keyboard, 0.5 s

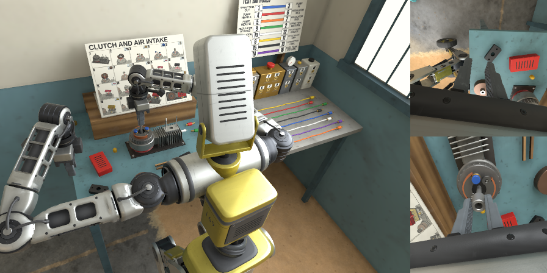R -183 775 893, 0 100 1, 43 1 -90, 21. L -337 718 575, 0 100 -1, -25 1 97, 23. Base. Camera 1696, 7 68 73, 99 -10 0

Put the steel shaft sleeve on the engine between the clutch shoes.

R> f12 x21
